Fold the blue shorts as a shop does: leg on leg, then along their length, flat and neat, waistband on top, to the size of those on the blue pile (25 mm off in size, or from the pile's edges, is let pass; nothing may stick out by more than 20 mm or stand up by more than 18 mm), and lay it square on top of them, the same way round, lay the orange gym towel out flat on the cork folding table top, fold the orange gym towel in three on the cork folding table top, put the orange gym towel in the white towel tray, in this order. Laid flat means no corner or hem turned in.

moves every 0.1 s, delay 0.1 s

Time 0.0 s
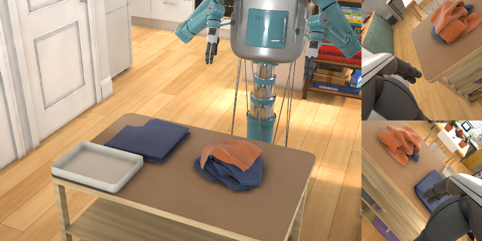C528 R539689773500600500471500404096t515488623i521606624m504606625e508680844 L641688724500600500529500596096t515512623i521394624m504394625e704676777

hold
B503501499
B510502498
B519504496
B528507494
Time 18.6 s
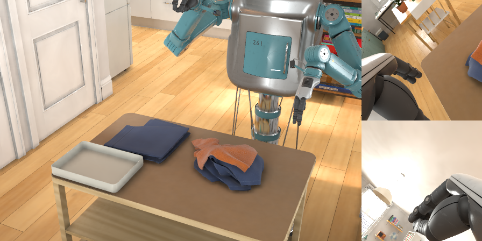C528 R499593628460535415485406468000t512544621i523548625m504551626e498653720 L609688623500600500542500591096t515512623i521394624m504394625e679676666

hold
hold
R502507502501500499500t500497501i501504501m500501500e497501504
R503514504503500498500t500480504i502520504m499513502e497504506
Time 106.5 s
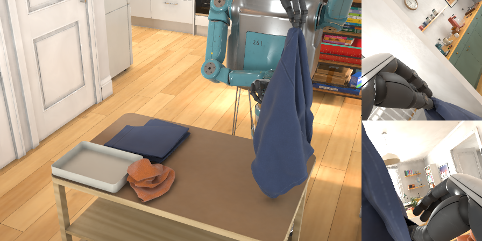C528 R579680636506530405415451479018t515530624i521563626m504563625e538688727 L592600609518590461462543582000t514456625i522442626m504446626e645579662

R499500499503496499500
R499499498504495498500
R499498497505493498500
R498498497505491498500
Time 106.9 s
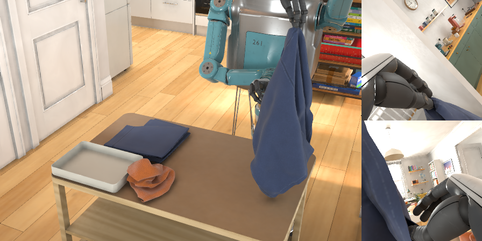C528 R579680636511534407416453473018t515530624i521563626m504563625e535688728 L592600609518590461462543582000t514456625i522442626m504446626e645579662

R497499496506490498500
R498499496506490497500
R499498495506491497500
R498498494506491498500e485492496
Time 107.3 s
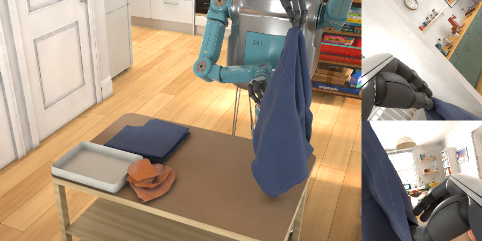C528 R579680635525541412419459458018t515530624i521563626m504563625e529687728 L592600609518590461462543582000t514456625i522442626m504446626e645579662

R499498493505492498500e487491495
R500498492504494498500e492492495
R502498491503496498500e496494494
R502498491502497499500
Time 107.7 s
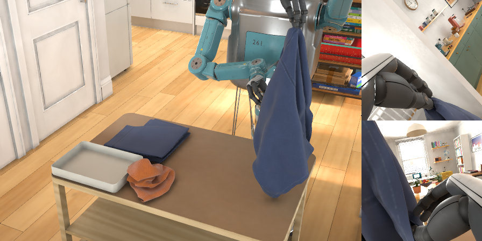C528 R579679632536546419423465446018t515530624i521563626m504563625e524683727 L592600609518590461462543582000t514456625i522442626m504446626e645579662

R502497492502497500500
R502498494
R502499496501499499500
R502499497501499499500
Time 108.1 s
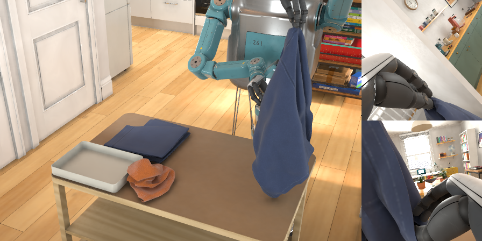C528 R580679628540548422425467442018t515530624i521563626m504563625e524681724 L592600609518590461462543582000t514456625i522442626m504446626e645580662

R501499498
hold
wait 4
R500501499
R501501498
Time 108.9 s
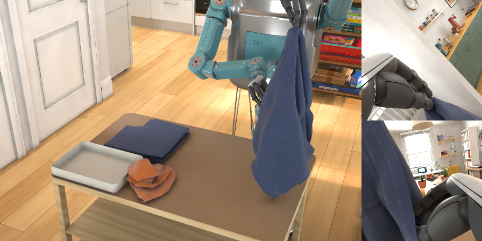C528 R580679628541549423426468441018t515530624i521563626m504563625e524681723 L592600609518590461462543582000t514456625i522442626m504446626e645580662

hold
R501501498
R501502498
hold
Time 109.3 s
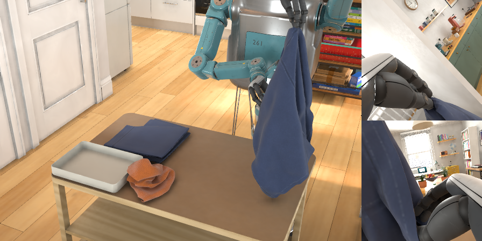C528 R581679627541549423426468441018t515530624i521563626m504563625e524681723 L592600609518590461462543582000t514456625i522442626m504446626e645580662

R501500499
hold
R500500500
hold
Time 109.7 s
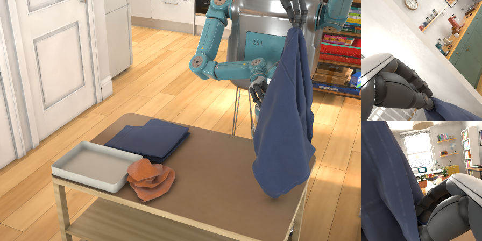C528 R581679626541549423426468441018t515530624i521563626m504563625e525681723 L592600609518590461462543582000t514456625i522442626m504446626e645580662

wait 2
Rt500503500i500496500m500498500
Rt500505500i500494500m500495500
Rt500505500i500494500
Rt500505500i500494500m500495500
Rt500505500i500494500m500495500
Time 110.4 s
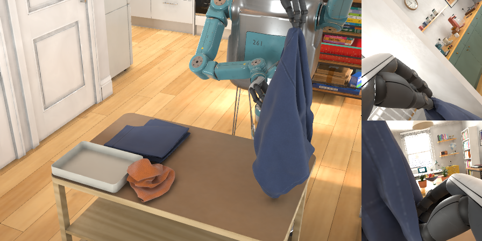C528 R581679626541549423426468441008t515535624i521558626m504559625e525681723 L592600609518590461462543582000t514456625i522442626m504446626e645580662

Rt500505500i500493499m500495500
Rt500505500i500493499m500495500
Rt500505500i500494499m500495500
Rt500507499i500494498m500495500
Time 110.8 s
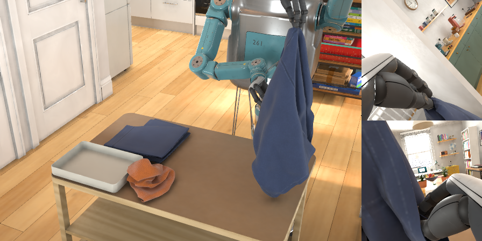C528 R581679626541549423426468441000t515538625i522552626m504553625e525681723 L592600609518590461462543582000t514456625i522442626m504446626e645580662

Rt500505499m500495500
Rt500507498i499495498m500499499
Rt501512496i498492497m500497498
Rt502517494i498489496m500496497
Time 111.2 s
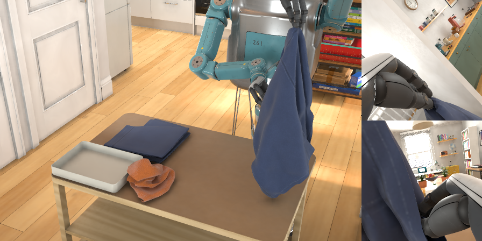C528 R581679626541549423426468441000t515538626i522551626m504551626e525681723 L592600609518590461462543582000t514456625i522442626m504446626e645580662

Rt502518493i498488495m500495497
Rt502517494
hold
hold
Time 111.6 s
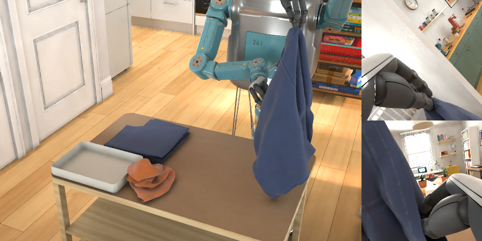C528 R581679626541549423426468441000t514539625i521551626m504551625e525681723 L592600609518590461462543582000t514456625i522442626m504446626e645580662

hold
hold
hold
hold
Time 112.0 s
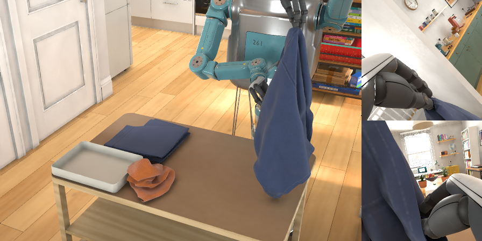C528 R581679626541549423426468441000t514539625i521551626m504551625e525681723 L592600609518590461462543582000t514456625i522442626m504446626e645580662

hold
hold
hold
hold
hold
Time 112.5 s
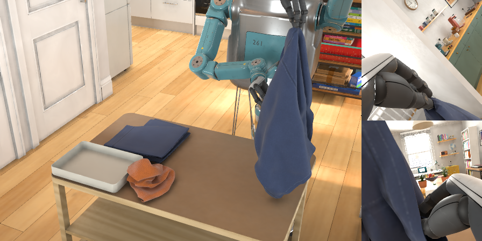C528 R581679626541549423426468441000t514539625i521551626m504551625e525681723 L592600609518590461462543582000t514456625i522442626m504446626e645580662

hold
R497498501500500501500 L500499501500501500500e502496503
R494495503501500502500 L500499501500502500500e504494504
R490492505502500504500 L501499501500504500500e507494504
R486491506503499505500 L501499500500505500500e509495503
R483488506504499506500 L501500500500506500500e511497501
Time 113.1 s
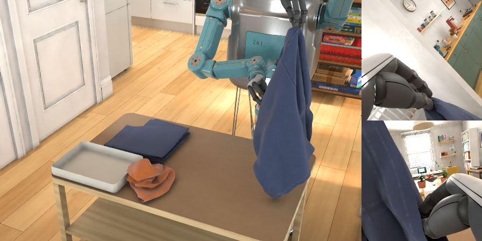C528 R579678627539551423427467441000t514539625i521551626m504551625e523680723 L592600609517590460464543583000t514456625i522442626m504446626e646578663

R480484507505500507500 L500500501500507500500
R479483508505500508500 L501500501500508500500
R480483508505499508500e480484498 L501500500500509501500
R480482507505499508500e481482497 L501500500500509501500
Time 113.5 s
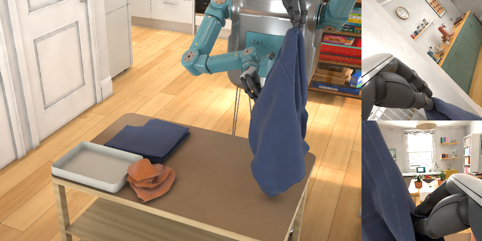C528 R570672631534559427431464438000t514539625i521551626m504551625e515675723 L592601609513590459473543586000t515456625i522442626m504446626e651577663

R480481506505500508500e483482497 L501500500500508500500
R481481506505500508500e485482496 L501500500500508500500
R481481506506500508500e486481496 L501500501500509500500
R482480506506500508500e487480496 L501501501500509500500
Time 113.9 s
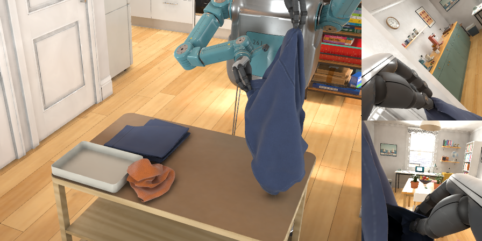C528 R562665634527568432436460435000t514540625i521551626m504551625e508668721 L592601609507590458484543589000t515456625i522442626m504446626e657578662

R483478505505499508500 L501500500500509500500
R483478504505499508500 L501501500500508500500
R484477504505500508500 L501501500500508500500
R484477504504500507500 L501501499500507500500
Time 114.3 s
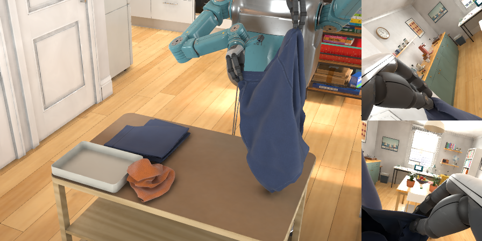C528 R554656636519576438441459431000t514540625i521551626m504551625e502659720 L592601609502590457496543590000t515456625i522442626m504446626e663579661

R485477504504500507500 L501501500500507500500
R485476503504500506500 L501501500500507500500
R485476502504500506500e492476497 L500501500500507500500
R485476502504500506500 L501501499500507500500
